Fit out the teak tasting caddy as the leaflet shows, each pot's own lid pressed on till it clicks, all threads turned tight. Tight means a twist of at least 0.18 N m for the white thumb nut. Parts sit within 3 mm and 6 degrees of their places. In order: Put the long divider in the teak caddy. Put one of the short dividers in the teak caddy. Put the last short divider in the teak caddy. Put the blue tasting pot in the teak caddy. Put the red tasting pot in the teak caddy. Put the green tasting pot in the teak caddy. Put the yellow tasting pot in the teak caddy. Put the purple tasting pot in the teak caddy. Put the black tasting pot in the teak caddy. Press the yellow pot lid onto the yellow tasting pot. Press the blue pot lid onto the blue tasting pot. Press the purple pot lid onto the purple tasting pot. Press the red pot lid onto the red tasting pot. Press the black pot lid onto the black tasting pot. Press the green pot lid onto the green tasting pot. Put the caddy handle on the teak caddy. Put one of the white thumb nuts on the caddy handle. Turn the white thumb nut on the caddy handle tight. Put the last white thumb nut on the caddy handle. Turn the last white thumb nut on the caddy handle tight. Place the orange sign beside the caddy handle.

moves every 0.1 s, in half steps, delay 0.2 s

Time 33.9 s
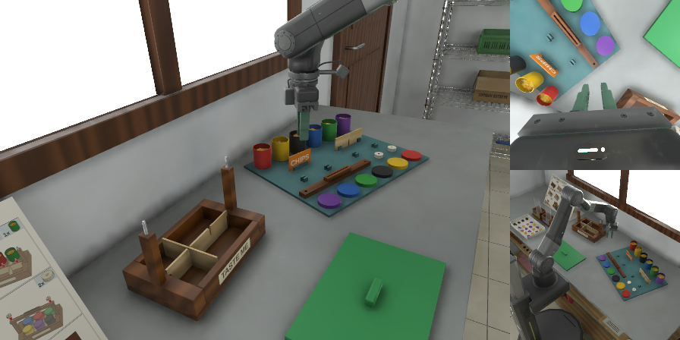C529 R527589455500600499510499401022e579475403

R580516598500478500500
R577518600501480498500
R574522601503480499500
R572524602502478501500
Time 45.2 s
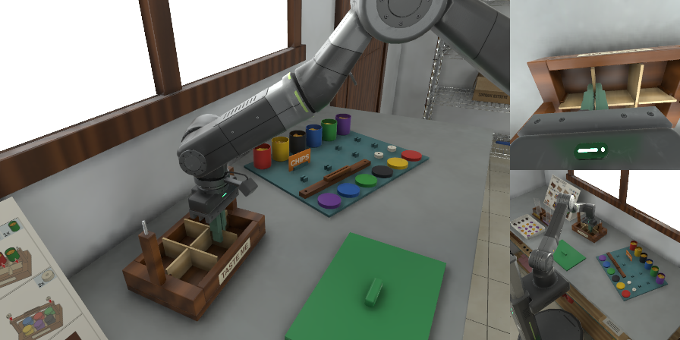C529 R472624399500600500453500412003e543509375

R503500499500500500513
hold
hold
hold
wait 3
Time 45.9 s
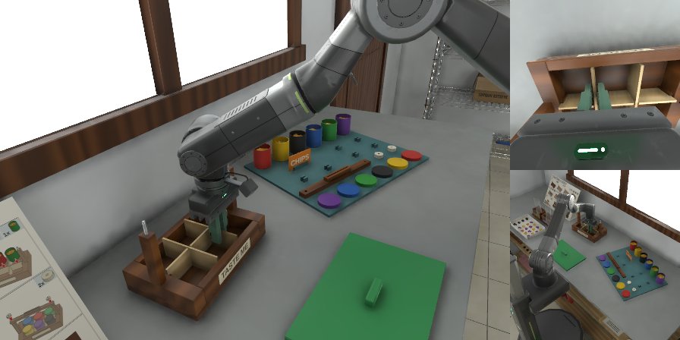C529 R472624399500600500453500412016e542510375

hold
hold
hold
hold
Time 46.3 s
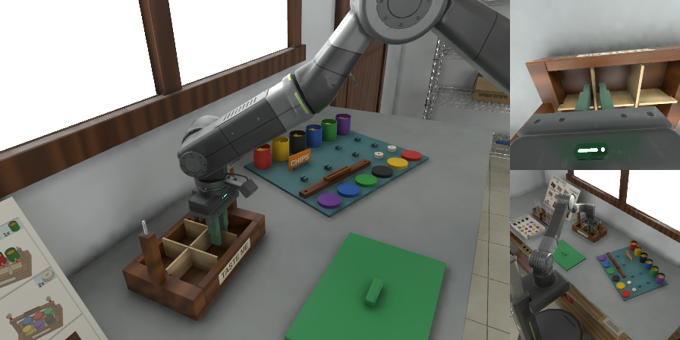C529 R472624399500600500453500412016e543509375

hold
hold
R504474501
R504446501
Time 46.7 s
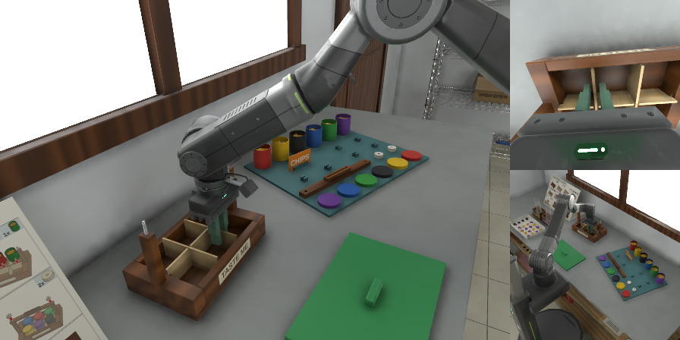C529 R472624399500600500453500412016e543509375

R508412507
R516392514
R532384530500498500500
R551392548500496500540
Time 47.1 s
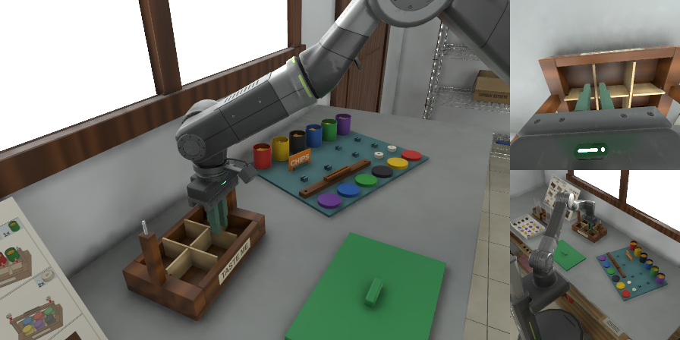C529 R473614399500600500453500412016e546503375

R567408568500494500540
R577428581501494498540
R582450591501494498540
R584466598500494500527
